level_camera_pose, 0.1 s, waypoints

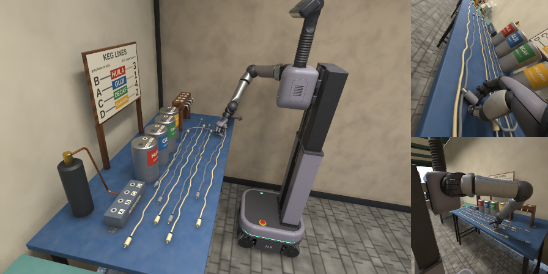R 138 710 1339, -5 100 0, -74 -4 -68, 19, tips 12 23 104, 20 56 105, 5 55 105, -8 34 55. Base. Camera 726, 3 48 88, 100 -5 0
R534678585495600500426496432019t500500500i500500500m500500500r500500500 B500500500

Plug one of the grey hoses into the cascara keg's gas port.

R534679585503600493428497430020i500499500
